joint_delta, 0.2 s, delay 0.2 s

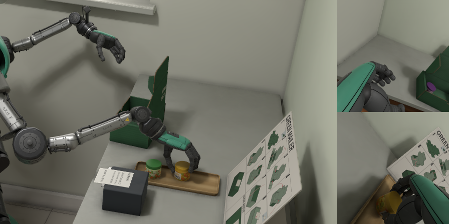R joints 34 43 -8 85 15 -63 23, 626 -490 39, 15 -26 -95, 92 -32 23, 41, tips 15 20 124, 21 75 125, 4 76 125, -13 71 122, -27 73 109. L joints 37 31 -10 99 71 -66 36, 589 137 155, -3 -83 -56, -100 3 1, 56, tips 15 -12 124, 21 -82 125, 4 -83 125, -13 -83 122, -28 -84 109. Torso joints 220. Base. Camera -79 -1797 975, 39 80 -45, 92 -38 11

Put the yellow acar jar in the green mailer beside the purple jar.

R522518494515521471497484t501516497i500492499m500494499r500500500l500500500 L499500501501500500500501t500500500i500499501m500500500r500500500l500500500 B500500500
